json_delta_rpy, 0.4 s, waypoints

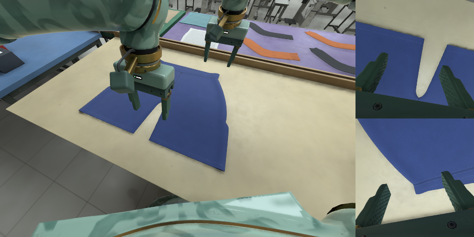R 600 -196 169, 11 -6 -99, 46 89 0, 76. L 395 46 168, -14 8 -99, 46 89 1, 76. Base. Head -6 57. Camera 198 -7 421, 54 -5 -84, -10 -99 0

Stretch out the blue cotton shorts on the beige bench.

{"right": {"position": {"x": 50.4, "y": -29.3, "z": -43.8}, "rotation": {"roll": -0.1, "pitch": -1.0, "yaw": -1.9}, "grip": 0.61}, "left": {"position": {"x": -56.7, "y": -96.2, "z": -43.5}, "rotation": {"roll": -0.1, "pitch": 0.6, "yaw": -1.4}, "grip": 0.61}}
